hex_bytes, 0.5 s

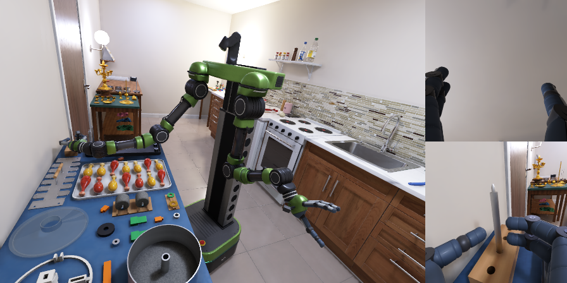R -764 545 1055, -73 1 68, 68 0 73, 24, tips 0 -21 129, 12 20 130, -12 20 130. L 465 462 490, 47 -8 -88, 4 100 -7, 126, tips 0 75 145, 12 -74 147, -12 -74 147. Base. Camera 652, 6 39 92, 99 -15 0

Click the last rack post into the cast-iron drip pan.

82A80C9F5800800800CEC800800800800800800800800800800800800800800800000800800800800800800800800800800800800
